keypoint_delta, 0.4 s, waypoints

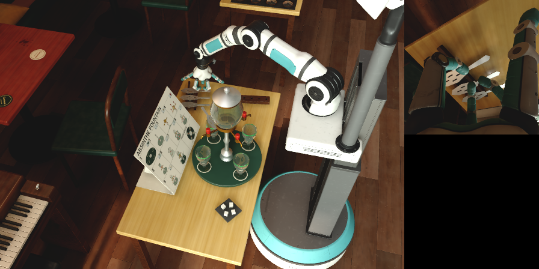R -73 1559 1585, -5 100 0, -7 0 -100, 28, tips 0 -22 133, 108 -35 133, 13 18 133, -13 17 133, -113 -37 129. Base. Camera 1609, -4 78 62, 100 5 0

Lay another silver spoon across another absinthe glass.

R505536499500500504499500495t500500500i504499496m500500500r500500500l500500500 B500500500
